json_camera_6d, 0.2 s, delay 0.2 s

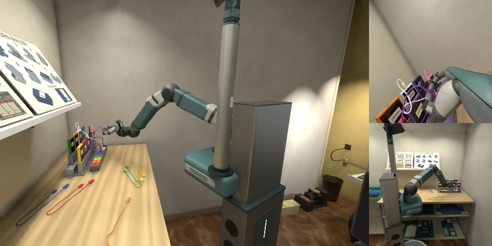R -530 61 1164, -95 29 -11, -20 -31 93, 0, tips 18 36 106, 22 58 108, 6 45 63. Base. Camera 501, 3 -98 -20
{"arm": {"position": [-0.530, 0.061, 1.164], "rotation": [-0.234, -0.904, -0.357, -0.202, -0.314, 0.928], "gripper": 0.000, "thumb": [0.018, 0.036, 0.106], "index": [0.022, 0.058, 0.108], "middle": [0.006, 0.045, 0.063]}, "base": [0.000, 0.000, 0.000]}

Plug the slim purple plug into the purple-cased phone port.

{"arm": {"position": [-0.562, 0.047, 1.122], "rotation": [0.015, -0.981, -0.194, -0.231, -0.192, 0.954], "gripper": 0.000, "thumb": [0.020, 0.049, 0.099], "index": [0.021, 0.046, 0.100], "middle": [0.006, 0.045, 0.063]}, "base": [0.000, 0.000, 0.000]}
